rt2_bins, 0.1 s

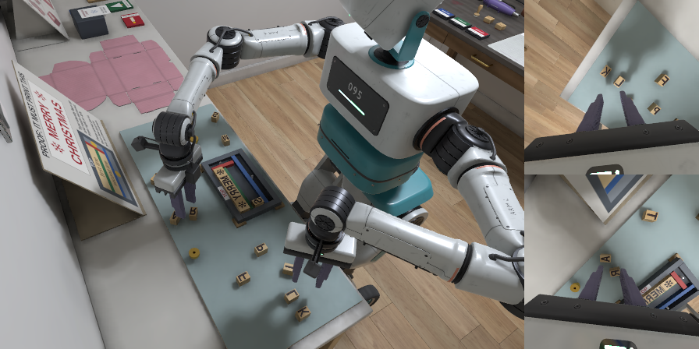R 562 -45 865, -1 0 -100, -76 -65 1, 40. L 393 257 874, 0 0 -100, 76 -65 0, 40. Base. Camera 692 503 1626, -35 -56 -75, -88 47 7

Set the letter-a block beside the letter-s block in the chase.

0 134 126 128 128 128 134 175 128 128 128 128 128 128 174 128 128 128
